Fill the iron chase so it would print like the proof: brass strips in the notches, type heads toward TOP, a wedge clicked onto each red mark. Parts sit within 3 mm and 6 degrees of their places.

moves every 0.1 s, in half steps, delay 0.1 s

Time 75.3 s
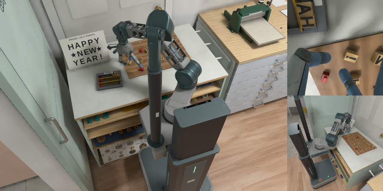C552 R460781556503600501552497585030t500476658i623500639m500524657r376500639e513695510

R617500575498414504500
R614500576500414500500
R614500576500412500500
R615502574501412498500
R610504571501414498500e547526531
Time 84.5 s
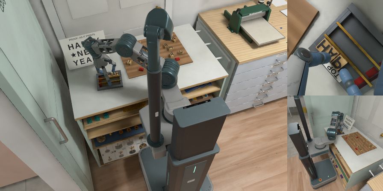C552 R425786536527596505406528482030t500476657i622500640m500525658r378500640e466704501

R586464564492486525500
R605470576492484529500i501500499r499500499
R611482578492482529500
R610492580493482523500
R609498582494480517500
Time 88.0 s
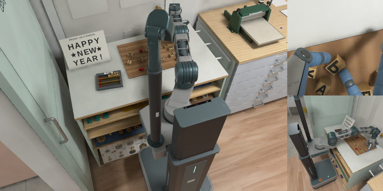C552 R538792620504600505433506426030t500476657i624500638m500525658r376500638e537723545

hold
R500500500
Rt500505500m500495500
hold
Rt500505500m500495500
Rt500505500m500495500
Rt500503498m500494497
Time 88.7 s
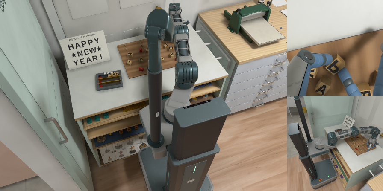C552 R538792620504600505433506426021t500480658i624500638m500521658r376500638e537723545

Rt500508495i497500503m500486492r503500503
Rt500513492i494500506m500478487r507500506
Rt500514493i493500506m500478488r507500506
R500498500i492500506r507500506
R500492500i493500506r507500505
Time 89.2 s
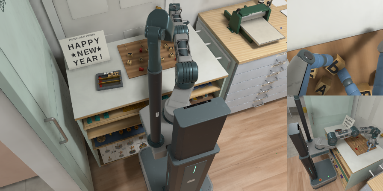C552 R538792620504600505433506426018t500482656i617500645m500519657r383500644e537723545

R500478500502500501500i493500505r507500505
R500458500504500500500i493500505r507500505
R493454492r507500505
R479466485500502500500i495500503r506500504
R455480470496508503500r502500501
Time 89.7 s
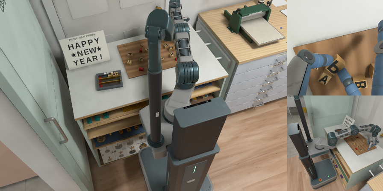C552 R536784618504600507433508426018t500482656i608500651m500519657r393500652e537717542

R429482450496512504500
R407484435494514504500i497500502r500500499
R396488427493514505500i497500502r503500501e481464459
R391496427493516505500r505500502e479476462
R395498424494516504500i500500499r507500504
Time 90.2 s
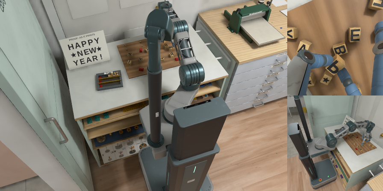C552 R513781602501600502424502435018t500482656i603500654m500519657r396500653e532707532

R393498423495516502500
R389500423497516501500i499500500r504500502
R392500425499518502500i495500502
R392500425499516502500i494500503
R392500425497516501500e455492470
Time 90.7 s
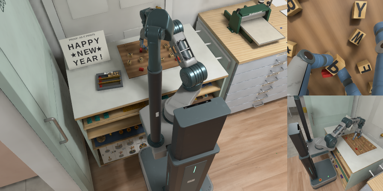C552 R484781582500600501415501448018t500482656i600500655m500519657r402500656e521700522

R390500424497516501500e451494473
R392500425499516502500e451498473
R392500425500516500500
R392500425500516500500
R392500425499516502500
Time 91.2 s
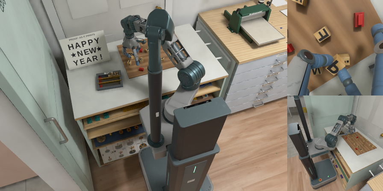C552 R455781562500600500408500462018t500482656i598500656m500519657r402500656e507699514

R394500426499516502500
R394500426500516500500
R392500425500516500500e428516479
R394502426499516502500e432520479
R404510433499514502500e436522481
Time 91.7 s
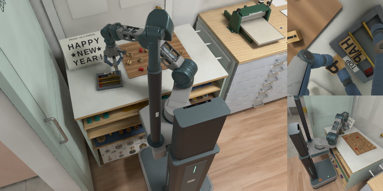C552 R427781542500600500403500476018t500482656i598500656m500519657r402500656e489702508

R421520444500512500500e439522483
R440524459500508500500e455520486
R462522474499506502500
R479514487
hold
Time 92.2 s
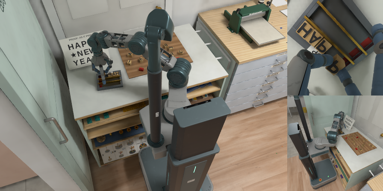C552 R413786532500600500401500483018t500482656i598500656m500519657r402500656e478707505

R499502497500500500500
R501500498
hold
hold
R501508503
R501516503
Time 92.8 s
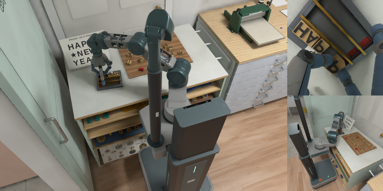C552 R412786532500600500401500483018t500482656i598500656m500519657r402500656e478707505

R501518503
R500514500
R501510498
R500508496
R499508497
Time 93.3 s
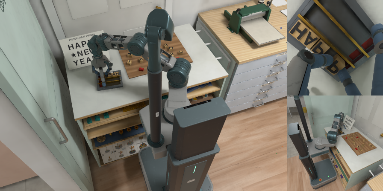C552 R413790532500600500401500483018t500482656i598500656m500519657r402500656e477708505

R500510500
R502512501
R502512501
R500510500
R500508500
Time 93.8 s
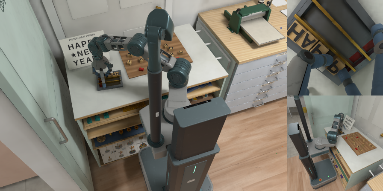C552 R413793532500600500401500483018t500482656i598500656m500519657r402500656e477709506

hold
hold
R496498500504500493500t500509496m500483491
R493494501504500484500t500503499m500494498
R491490500506500474500t500499500m500501500
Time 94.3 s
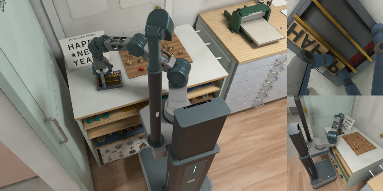C552 R412793532503600500401503483019t500481657i598500655m500519657r402500656e473710505

R493488501508500466500t500497500m500503500
R499490497506500465500m500503499
R512494495506500471500
R528496498505500480500t500499500i505500497m500502500r495500498
R535496502t500498500i514500492r486500492
